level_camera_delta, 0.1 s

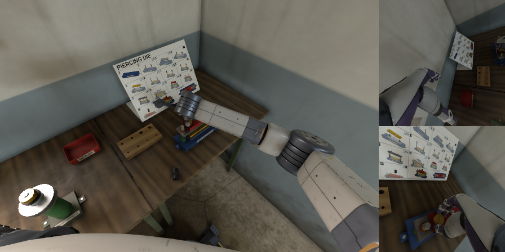R -2 530 465, -2 100 2, 17 -2 99, 22, tips 15 28 124, 25 64 126, 6 65 125, -10 42 56, -22 42 51. L -461 139 308, 0 100 0, -16 0 -99, 96, tips 15 12 123, 21 -106 124, 4 -106 125, -13 -107 122, -28 -104 102. Base. Head 9 51. Camera 1518, 0 77 63, 100 0 0

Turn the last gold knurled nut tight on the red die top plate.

R500498500500473499507t500496500i500504500m500504500r500500500l501499501 L501500500 B500500500
